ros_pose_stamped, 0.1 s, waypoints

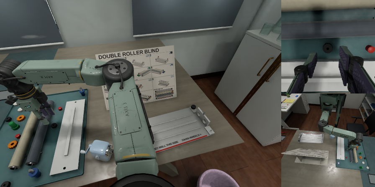R 586 442 838, 0 0 -100, 97 22 0, 40. Base. Head 2 45. Camera 238 2 1346, 71 2 -70, 3 -100 0
pose: {position: {x: 0.5859, y: 0.4419, z: 0.8381}, orientation: {x: -0.624, y: -0.782, z: 0.000, w: 0.001}}
gripper: {position: 0.0403}
base: {forward: 0.0000, left: 0.0000, turn_left: 0.000}
head: {pan: 0.031, tilt: 0.780}

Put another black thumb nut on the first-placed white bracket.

pose: {position: {x: 0.5850, y: 0.4417, z: 0.8111}, orientation: {x: -0.624, y: -0.781, z: -0.001, w: 0.002}}
base: {forward: -0.0006, left: 0.0001, turn_left: 0.000}
head: {pan: 0.033, tilt: 0.781}
